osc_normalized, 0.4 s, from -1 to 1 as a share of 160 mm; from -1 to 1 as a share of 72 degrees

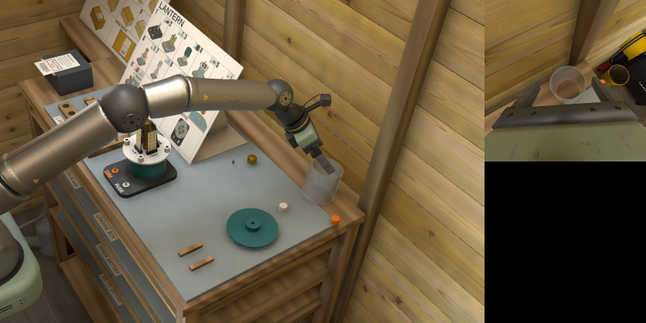R 835 -208 127, 52 -35 -78, -46 -88 10, 104. Camera -62 -975 1100, 48 58 -66, 81 -58 8

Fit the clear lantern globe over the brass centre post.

[0.022, -0.066, -0.033, 0.002, -0.017, 0.010, -0.89]
